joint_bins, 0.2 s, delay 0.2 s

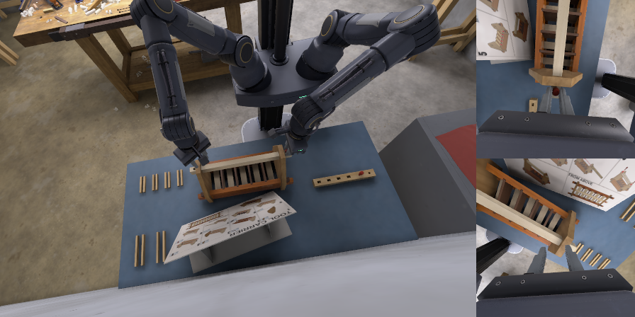R joints 47 26 34 94 -39 63 -33, 443 -401 243, 0 0 -100, 57 -82 0, 38. L joints -8 58 40 89 -51 61 -22, 449 -78 207, 0 -14 -99, -100 0 0, 13. Torso joints 590. Base. Camera 794 -241 947, -43 -3 -90, 15 98 -10

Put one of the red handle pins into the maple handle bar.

128 128 128 128 128 128 128 87 129 128 128 128 128 128 126 87 128 128 128 128
